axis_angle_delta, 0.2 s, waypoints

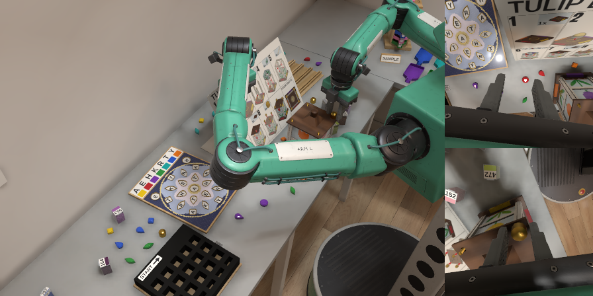R 362 95 180, -1 -1 -100, -100 -6 1, 31. L 503 396 262, -1 1 -100, 7 -100 -1, 40. Base. Camera -318 1025 1176, 56 -39 -73, -58 -82 -1

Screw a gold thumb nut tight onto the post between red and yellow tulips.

right position: -0.1 -0.1 -0.1; rotation: -0.01 0.00 -1.00 13.0; gripper: 0.0
left position: 0.0 0.0 0.0
base: 0.0 0.0 0.0
